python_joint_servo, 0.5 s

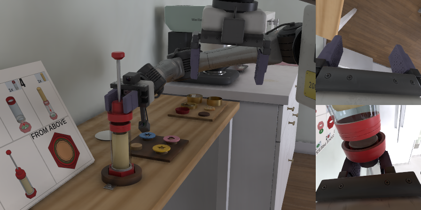R joints 71 43 -77 106 -147 12 -137, 607 -56 1071, 60 80 -9, -80 60 0, 36. L joints 113 49 -87 109 112 -98 131, 461 216 1187, 4 -9 -100, -93 37 -7, 94. Torso joints 308. Base. Camera 723 804 1312, -23 -93 -28, -97 24 -1
right.servo_j([1.232, 0.742, -1.345, 1.851, -2.567, 0.210, -2.387])
right.gripper.move(0.036)
left.servo_j([1.967, 0.860, -1.521, 1.909, 1.948, -1.709, 2.288])
left.gripper.move(0.094)
torso.move(0.308)
base.move(0.000, 0.000, 0.000)

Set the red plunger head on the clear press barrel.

right.servo_j([1.183, 0.738, -1.321, 1.843, -2.568, 0.201, -2.423])
right.gripper.move(0.026)
left.servo_j([1.969, 0.860, -1.520, 1.909, 1.950, -1.711, 2.289])
torso.move(0.307)
